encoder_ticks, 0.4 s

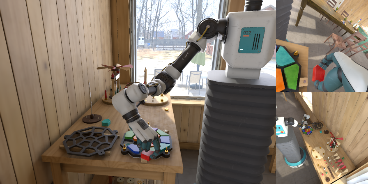R joints 16 34 83 69 -92 -76, 430 -354 72, 0 0 -100, 25 97 0, 38, tips 15 19 124, 24 73 125, 6 71 125, -10 42 56, -22 42 51. Torso joints 461. Base. Camera 980 -175 489, -89 -35 -29, -37 93 0
2229,2436,2989,2837,1004,1181,38,15,19,124,24,73,125,6,71,125,-10,42,56,-22,42,51,461,0,0,2048

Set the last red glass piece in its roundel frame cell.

2166,2509,3025,2919,1023,1157,24,16,33,122,23,65,124,6,64,123,-11,42,56,-22,42,51,461,0,0,2048
